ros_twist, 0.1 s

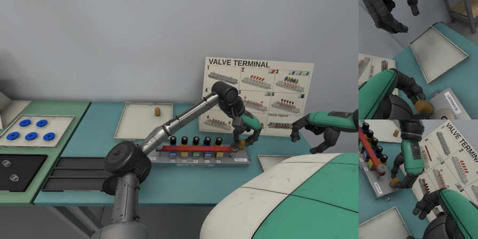R 436 -226 159, 0 0 -100, 86 50 0, 37, tips 15 21 124, 23 73 125, 6 72 125, -10 40 66, -21 39 60. L 513 -90 70, -2 -1 -100, -1 100 -1, 18, tips 16 -29 124, 24 -61 125, 6 -61 125, -10 -42 56, -22 -42 51. Base. Camera 121 160 535, 73 -3 -68, -1 -100 4

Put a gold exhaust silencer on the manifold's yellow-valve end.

right_twist: {linear: {x: 0.000, y: 0.000, z: 0.000}, angular: {x: 0.00, y: 0.00, z: 0.00}}
right_gripper: {position: 0.036}
right_thumb: {thumb_x: 0.000, thumb_y: 0.000, thumb_z: 0.000}
right_index: {index_x: 0.000, index_y: 0.000, index_z: 0.000}
right_middle: {middle_x: 0.000, middle_y: 0.000, middle_z: 0.000}
right_ring: {ring_x: 0.000, ring_y: 0.000, ring_z: 0.000}
right_little: {little_x: 0.000, little_y: 0.000, little_z: 0.000}
left_twist: {linear: {x: 0.002, y: -0.001, z: -0.018}, angular: {x: 0.00, y: 0.00, z: 0.00}}
left_gripper: {position: 0.003}
left_thumb: {thumb_x: 0.000, thumb_y: 0.000, thumb_z: 0.000}
left_index: {index_x: 0.000, index_y: 0.000, index_z: 0.000}
left_middle: {middle_x: 0.000, middle_y: 0.000, middle_z: 0.000}
left_ring: {ring_x: 0.000, ring_y: 0.000, ring_z: 0.000}
left_little: {little_x: 0.000, little_y: 0.000, little_z: 0.000}
cmd_vel: {linear: {x: 0.000, y: 0.000}, angular: {z: 0.00}}
